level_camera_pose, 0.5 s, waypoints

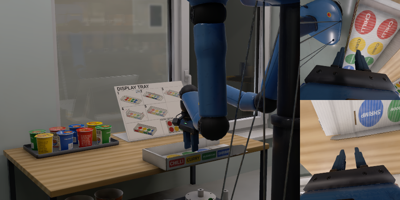R 256 471 2006, -5 100 7, -83 0 -55, 30. L 161 463 1701, 4 99 11, -59 -6 81, 34. Base. Camera 1357, 0 16 99, 100 2 0
R564618751495600507417500445030 L540616675504599511441494581034 B500500500

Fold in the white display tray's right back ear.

R564625753500600500416500446030 L543628675500600500446500584034
